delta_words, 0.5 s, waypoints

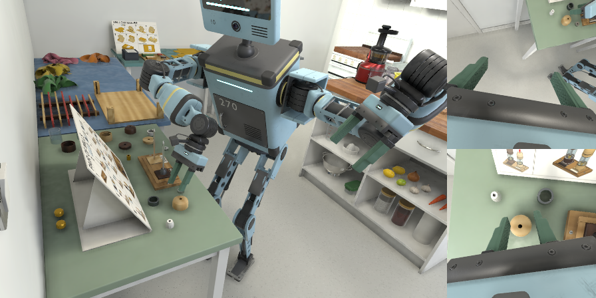R -90 586 788, -34 87 -36, -75 -2 66, 42. L 302 289 561, -51 86 -3, -6 0 100, 110. Base. Camera 678, 5 49 87, 99 -11 0

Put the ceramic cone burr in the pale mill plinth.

R left 6 down 35 near 100 ccw 14 L right 0 B500500500
